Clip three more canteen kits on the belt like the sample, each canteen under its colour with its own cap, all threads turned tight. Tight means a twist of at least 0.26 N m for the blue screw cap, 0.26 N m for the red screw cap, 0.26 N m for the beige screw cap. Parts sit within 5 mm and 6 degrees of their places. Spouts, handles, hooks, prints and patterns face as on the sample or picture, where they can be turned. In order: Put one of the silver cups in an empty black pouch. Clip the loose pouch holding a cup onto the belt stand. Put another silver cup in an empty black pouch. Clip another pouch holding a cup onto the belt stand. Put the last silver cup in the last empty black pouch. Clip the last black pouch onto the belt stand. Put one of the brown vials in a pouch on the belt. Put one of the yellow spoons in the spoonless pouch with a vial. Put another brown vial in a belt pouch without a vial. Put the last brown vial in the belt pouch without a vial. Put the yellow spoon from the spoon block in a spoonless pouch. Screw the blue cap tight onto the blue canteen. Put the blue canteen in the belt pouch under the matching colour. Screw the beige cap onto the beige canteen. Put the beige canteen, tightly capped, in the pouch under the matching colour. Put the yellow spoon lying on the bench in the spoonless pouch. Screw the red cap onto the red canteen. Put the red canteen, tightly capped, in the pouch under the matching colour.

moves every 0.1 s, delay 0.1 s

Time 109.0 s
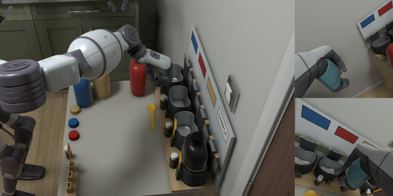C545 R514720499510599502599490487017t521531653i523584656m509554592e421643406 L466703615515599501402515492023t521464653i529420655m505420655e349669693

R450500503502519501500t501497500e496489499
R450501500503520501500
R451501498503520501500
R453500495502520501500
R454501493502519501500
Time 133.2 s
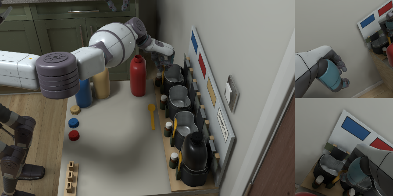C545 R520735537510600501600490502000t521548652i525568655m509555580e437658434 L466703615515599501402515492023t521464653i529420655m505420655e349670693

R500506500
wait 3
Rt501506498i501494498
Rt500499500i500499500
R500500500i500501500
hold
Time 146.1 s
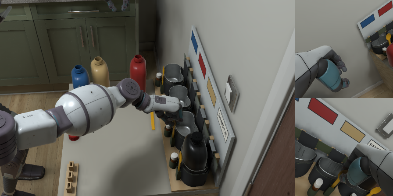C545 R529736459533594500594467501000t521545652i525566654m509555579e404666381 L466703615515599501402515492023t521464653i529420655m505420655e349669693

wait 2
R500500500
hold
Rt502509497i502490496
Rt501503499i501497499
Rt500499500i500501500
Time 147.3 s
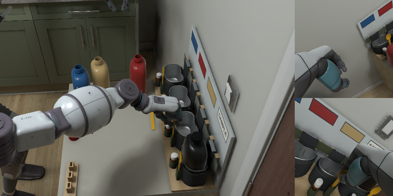C545 R529736459535594501594465501000t521543653i525569655m509556579e403667380 L466703615515599501402515492023t521464653i529420655m505420655e349669693

Rm500500505
Rt500496500i499506500m500497506
Rt500500501m500499508
Rt501502501m500501505
Rm500501505
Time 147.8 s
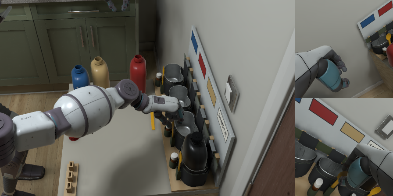C545 R529736459535594501594465501009t521536653i524578655m509553588e403667380 L466703615515599501402515492023t521464653i529420655m505420655e349669693

Rt500501500
Rm500500503
hold
Rm499500502
hold
R499500500501501499500
R498501500501501498500
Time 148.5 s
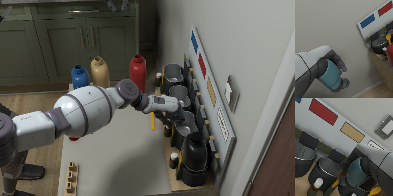C545 R529736459535594501594465501008t521538653i524578655m508554593e403667380 L466703615515599501402515492023t521464653i529420655m505420655e349669693

R496501499500502497500t500504500i500497500
R496502499500502496500t500506500i500496500
R497501499500502497500i500495500
Rt500505500i501495500
Rt500505500i501495500
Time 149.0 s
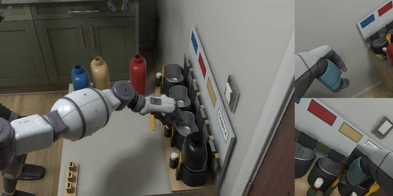C545 R527736459540592500592460498000t521543653i524573655m508554593e401670379 L466703615515599501402515492023t521464653i529420655m505420655e349669693

Rt500505500i501495500
Rt500501500i500498500
Rt500505498i500495498m501500499
Rt501510496i502490496m501499496
Rt501514495i502487495
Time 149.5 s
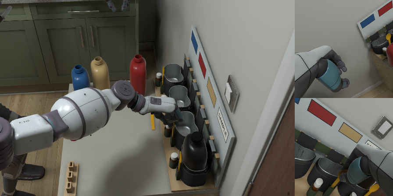C545 R527736459540592500592460498000t521546653i524570655m509554592e401670379 L466703615515599501402515492023t521464653i529420655m505420655e349669693

Rm500500496
Rm500500496
Rt502513496m500500496
Rm500500496
R502498501500501501500
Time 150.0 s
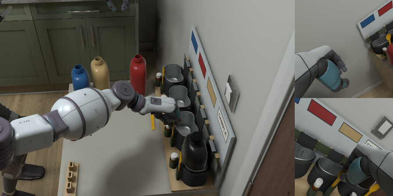C545 R527736459540592500592460498000t521547653i525569654m509554585e401670379 L466703615515599501402515492023t521464653i529420655m505420655e349669693

R504497501500502503500m500500496
R505499501500502503500
R504503501500502503500m500501497
hold
hold
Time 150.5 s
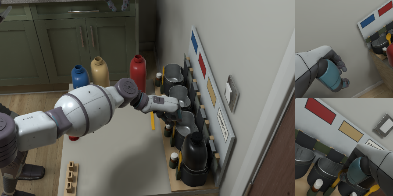C545 R529736459536593499593464496000t521548653i524569654m509554580e404668381 L466703615515599501402515492023t521464653i529420655m505420655e349669693

Rm500501498
hold
R501501500
Rt501506498i501494498
Rt500499500i500499500m500500501
R500500500i500501500
hold
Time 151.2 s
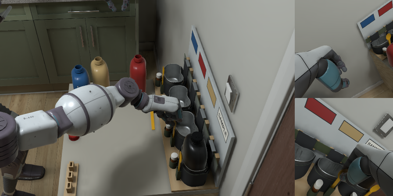C545 R529736459535594499593465496000t521546653i524570655m509556579e404668381 L466703615515599501402515492023t521464653i529420655m505420655e349669693

Rt500499500i500501500
hold
Rt500494500i499504500m500499501
Rt501491500i499508499m500500502
Rt500493500i499506500m500497506
Rt500497500m500499509
Rm500500505
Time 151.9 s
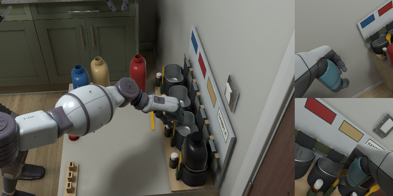C545 R529736459535593499593465496008t521538653i523578654m509554582e404668381 L466703615515599501402515492023t521464653i529420655m505420655e349669693

Rm500500503
Rm500500503
hold
Rm500500503
Rm499501502
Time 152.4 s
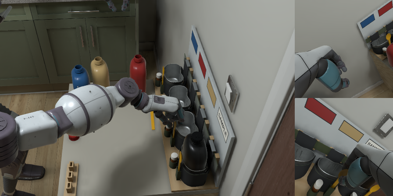C545 R529736459535593499593465496008t521538653i523579655m509553590e404668381 L466703615515599501402515492023t521464653i529420655m505420655e349669693

Rm499501502
R500499500
R500493500
R500486500
R499479500
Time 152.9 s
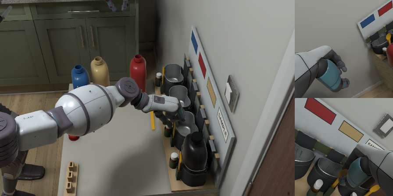C545 R529735459535593499593465496008t521538653i523579655m508554593e404668381 L466703615515599501402515492023t521464653i529420655m505420655e349669693

R498476500
R498478501
R498483501e498488499
R499492501e499491500
R500496500e500497500
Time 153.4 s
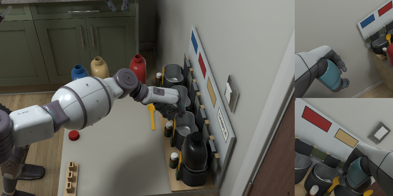C545 R528726459536593499593464496008t521538653i523579655m508554593e403663380 L466703615515599501402515492023t521464653i529420655m505420655e349669693

hold
hold
hold
Rt500499501i500502501m500500501
Rt500488503i500515503m500501511
